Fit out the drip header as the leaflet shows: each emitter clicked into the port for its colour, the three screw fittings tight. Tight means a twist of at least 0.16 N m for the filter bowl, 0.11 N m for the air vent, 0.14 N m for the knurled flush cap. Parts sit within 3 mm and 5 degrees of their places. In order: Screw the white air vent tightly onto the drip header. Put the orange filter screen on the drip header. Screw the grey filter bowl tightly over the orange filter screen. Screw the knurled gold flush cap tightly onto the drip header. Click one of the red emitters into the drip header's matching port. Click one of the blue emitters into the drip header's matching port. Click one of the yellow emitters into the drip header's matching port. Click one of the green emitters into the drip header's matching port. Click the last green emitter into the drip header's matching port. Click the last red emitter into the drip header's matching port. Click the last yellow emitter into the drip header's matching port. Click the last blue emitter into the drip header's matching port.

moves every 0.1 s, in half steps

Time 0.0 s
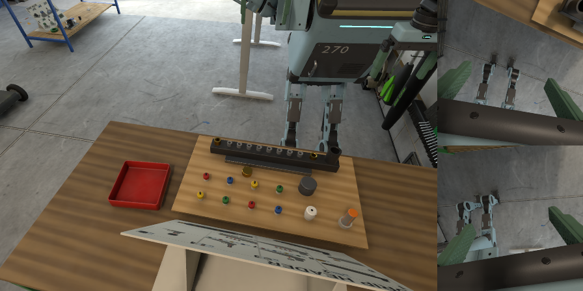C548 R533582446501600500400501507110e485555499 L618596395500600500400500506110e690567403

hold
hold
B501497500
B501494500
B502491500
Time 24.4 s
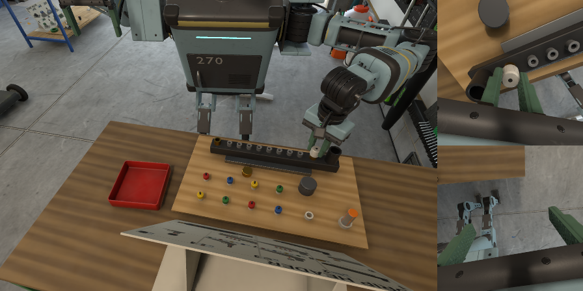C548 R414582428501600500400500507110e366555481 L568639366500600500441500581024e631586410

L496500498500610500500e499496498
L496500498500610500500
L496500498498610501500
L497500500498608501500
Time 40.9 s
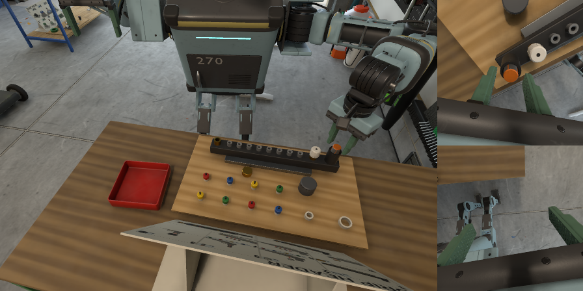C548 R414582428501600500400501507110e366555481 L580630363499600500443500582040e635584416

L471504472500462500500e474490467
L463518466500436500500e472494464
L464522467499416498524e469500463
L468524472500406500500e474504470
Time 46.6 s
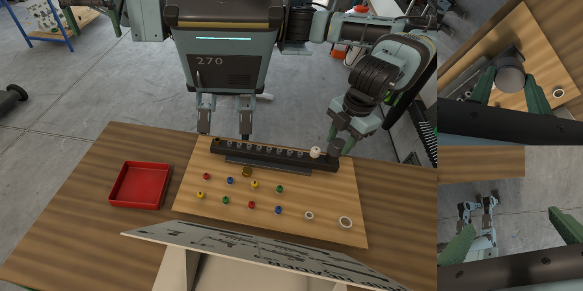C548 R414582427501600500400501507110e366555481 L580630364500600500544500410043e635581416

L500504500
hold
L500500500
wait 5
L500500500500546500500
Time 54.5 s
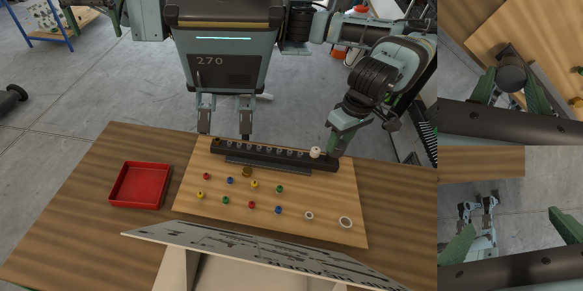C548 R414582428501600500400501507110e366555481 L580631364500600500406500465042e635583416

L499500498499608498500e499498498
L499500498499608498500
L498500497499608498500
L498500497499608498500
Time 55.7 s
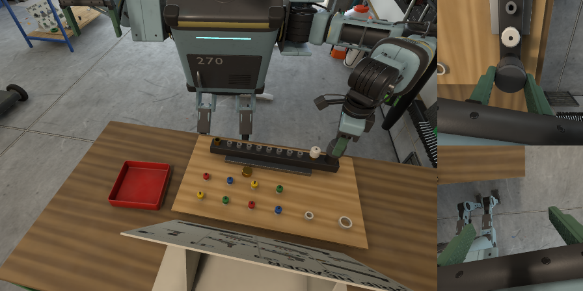C548 R414582427501600500400500507110e366555481 L580631363500600500551500586042e635584416

L496500501498602501514e501500502
L496500501498564501511
hold
L500500500500504500500
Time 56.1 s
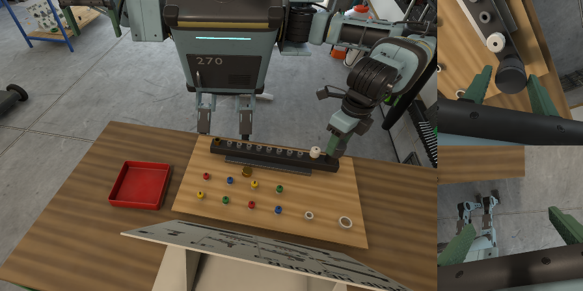C548 R414582428501600500400501507110e366555481 L579631364500600500579500561053e635584416

L500502500500492500500
L500502500500454500500
L500500500500414500500
L500500500500396500500e501494502
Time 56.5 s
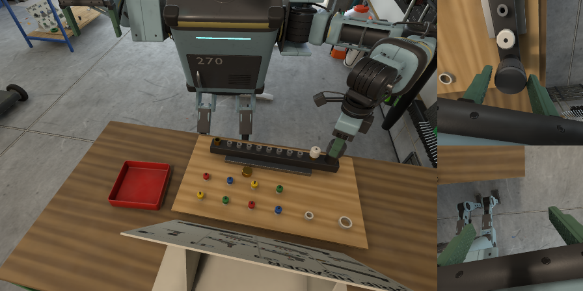C548 R414582427501600500400501507110e366555481 L579632364500600500546500589053e635585416

L500500500501392502500
L500498500501392502500
L500500500500392500500
L500500500500392500500e501494502
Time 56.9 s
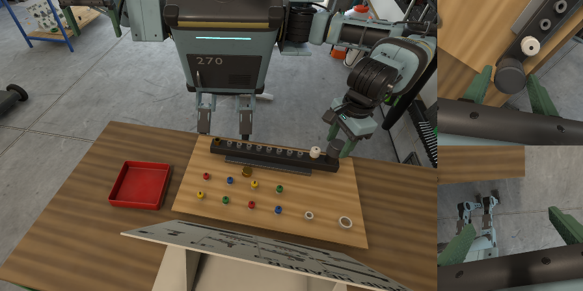C548 R414582427501600500400501507110e366555481 L579632364500600500467500594053e635584416

L500500500500392500500
L500500500500394500500
L500500500500394500500
L500500500500392500500e501494502
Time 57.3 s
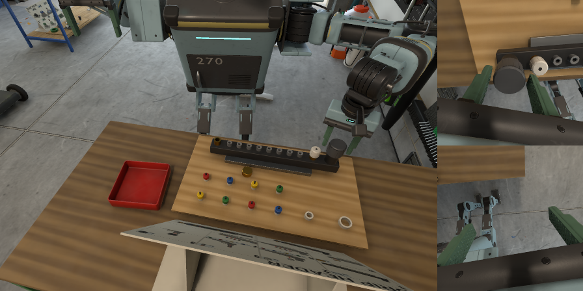C548 R414582427501600500400501507110e366555481 L580631364500600500409500541053e635584416

L500500500500392500500
L500500500500392503500
L500500500500392503500e502498503
L500500500500392500500
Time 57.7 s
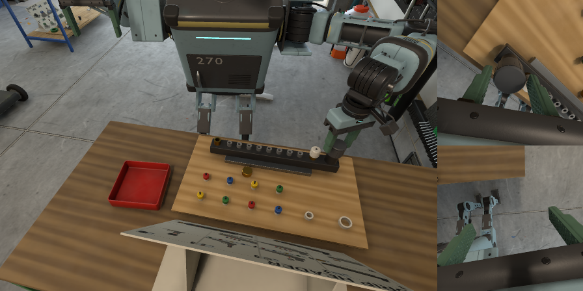C548 R414582427501600501400501507110e366555481 L580631364500600500408500461053e635583416

L500500500500392500500
L500500500500392500500e501494502
L500500500500394500500
L500500500500394500500
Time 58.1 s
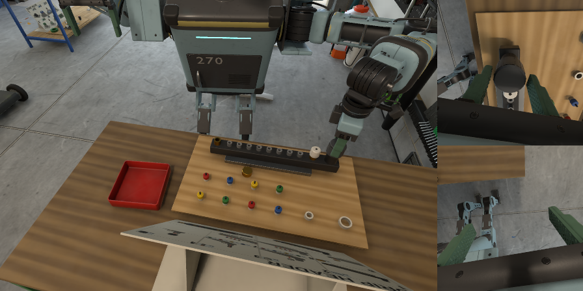C548 R414582428501600500400500507110e366555481 L579631364500600500465500406053e635582416

L500502500501392502500e503494500
L500500500498392501500
L500498500500400500500
L500498500500436500500
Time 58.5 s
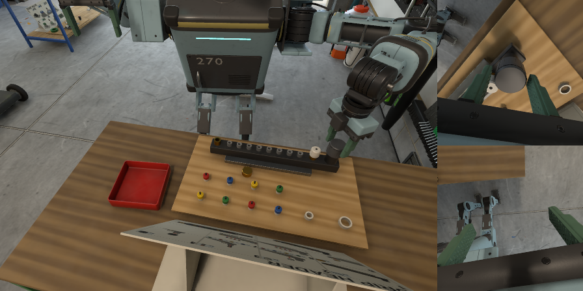C548 R414582428501600500400501507110e366555481 L580631364500600500538500408053e635581416

hold
hold
L500500500500500500460
L500500500500500500460
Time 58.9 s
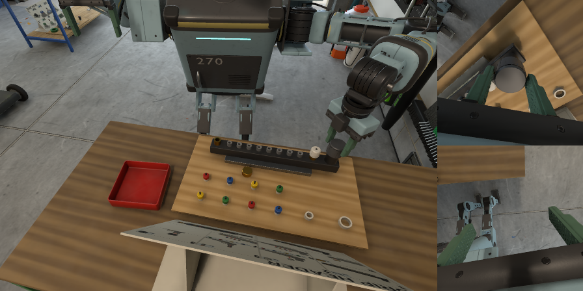C548 R414582427501600500400501507110e366555481 L580631363500600500543500410044e635581416

L500500500500500500460
L500500500500502500490
L500500500500502500490
L500500500500500500490
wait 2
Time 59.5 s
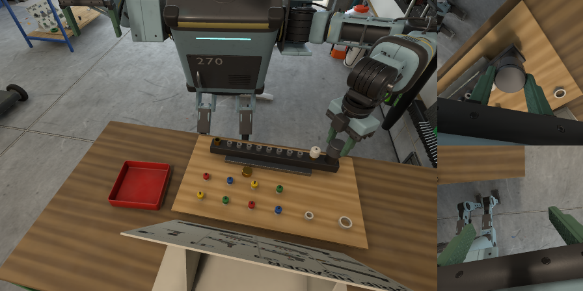C548 R414582427501600500400501507110e366555481 L580631363500600500542500409043e635581416

hold
hold
L500502500500546500500
L500502500500592500500
L500502500500608500500e500498500
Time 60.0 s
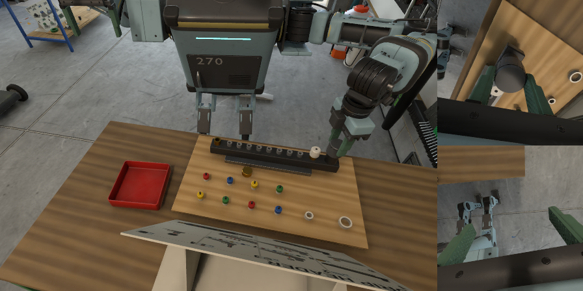C548 R414582428501600500400501507110e366555481 L579631364500600500499500400043e635582416

L500502500500608500500
L500502500500608500500
L500502500500608500500
L499502498499608498500e499498498
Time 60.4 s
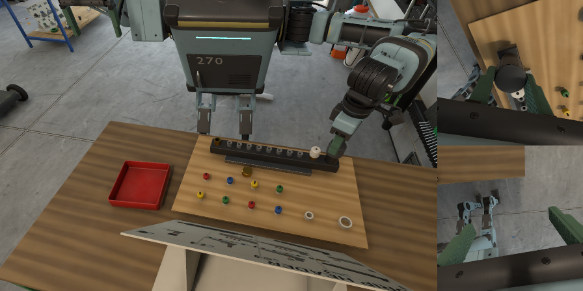C548 R414582428501600500400501507110e366555481 L580632364500600500427500432043e635583416

L499502498499610498500
L499502498500610500500
L499502498500608500500
L499502498499608498500e498500497
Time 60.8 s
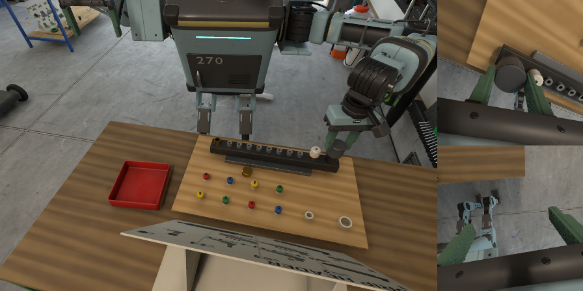C548 R414582428501600500400501507110e366555481 L580632364500600500400500508043e635583416

L499502498499610498500
L498502497499610498500
L498502497499608498500
L496502498499608498500e498496497
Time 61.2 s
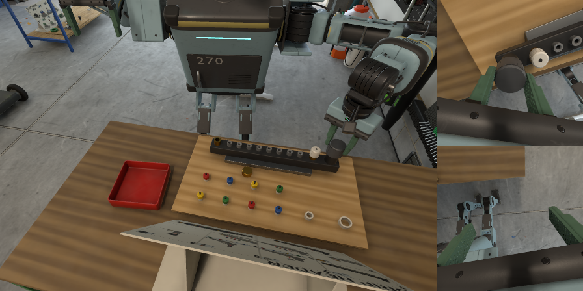C548 R414582428501600500400501507110e366555481 L580632364500600500438499578043e635584416

L496502498499610498500
L496502498499610498500
L496502498497610500500
L494502499497608500500e500500500
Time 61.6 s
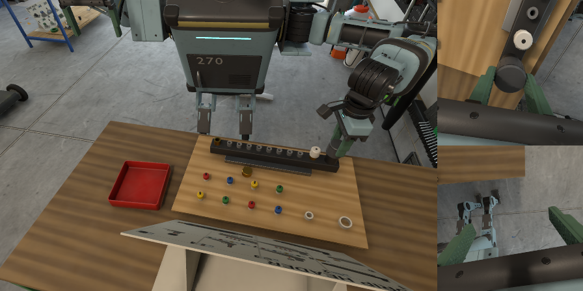C548 R414582428501600500400500507110e366555481 L580632364500600500515500599043e635584416

L494502499498608501500
L496502501498610501500
L496502501498602501514
L496502501498564501510
